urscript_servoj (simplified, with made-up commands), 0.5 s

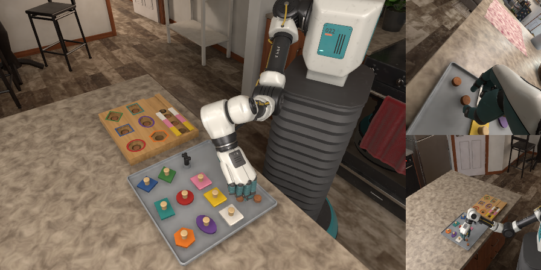R joints 47 -9 75 24 -99 -48, 603 -70 39, 0 0 -100, 47 88 0, 18, tips 15 24 124, 16 70 126, 6 43 74, -10 40 66, -22 39 59. Torso joints 376. Base. Camera 1086 105 662, -66 -40 -64, -51 86 -1
servoj([0.8247, -0.1504, 1.3100, 0.4266, -1.7248, -0.8440])
rq_move(208)
set_thumb([0.015, 0.024, 0.124])
set_index([0.016, 0.070, 0.126])
set_middle([0.006, 0.043, 0.074])
set_ring([-0.010, 0.040, 0.066])
set_little([-0.022, 0.039, 0.059])
set_torso([0.376])
set_base([0.000, 0.000, 0.0000])

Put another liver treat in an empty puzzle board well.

servoj([0.8048, -0.1479, 1.2826, 0.4247, -1.6827, -0.8673])
rq_move(209)
set_index([0.015, 0.070, 0.125])
set_middle([0.006, 0.044, 0.074])
set_little([-0.021, 0.039, 0.059])
set_base([0.000, 0.000, 0.0004])
